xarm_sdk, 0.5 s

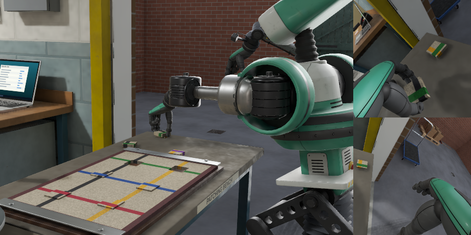R 522 -343 1076, 2 -1 -100, 95 -33 2, 96, tips 15 -12 123, 21 106 124, 4 106 125, -13 107 122, -28 104 102. L 690 -69 858, 2 0 -100, -100 7 -2, 47, tips 15 -13 125, 24 -75 126, 7 -75 126, -9 -40 65, -21 -39 58. Base. Camera -411 1124 1248, 64 -74 -20, -76 -65 2
right.set_servo_cartesian([522.2, -342.8, 1075.9, 179.0, 0.3, 71.0])
right.set_gripper_position(850)
right.move_thumb(15.0, -12.0, 123.1)
right.move_index(21.1, 105.7, 124.2)
right.move_middle(4.0, 106.3, 125.3)
right.move_ring(-12.5, 106.7, 121.6)
right.move_little(-28.1, 104.4, 102.2)
left.set_servo_cartesian([689.5, -69.4, 858.1, -178.9, -0.1, -93.9])
left.set_gripper_position(419)
left.move_thumb(15.1, -12.9, 124.8)
left.move_index(23.7, -75.3, 125.7)
left.move_middle(6.5, -75.1, 125.6)
left.move_ring(-9.4, -40.3, 64.8)
left.move_little(-21.3, -38.9, 58.4)
base.move(0.0, 0.0, 0.0)

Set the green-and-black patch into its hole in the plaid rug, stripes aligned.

right.set_servo_cartesian([522.2, -342.6, 1076.0, 179.0, 0.3, 71.0])
left.set_servo_cartesian([663.2, -14.3, 880.4, -178.9, 0.0, -73.5])
left.set_gripper_position(398)
left.move_thumb(15.1, -14.6, 124.7)
left.move_index(23.6, -75.3, 125.6)
left.move_middle(6.5, -73.4, 124.9)
left.move_ring(-9.5, -40.3, 65.1)
left.move_little(-20.9, -39.0, 58.7)
base.move(-0.2, -0.1, 0.0)
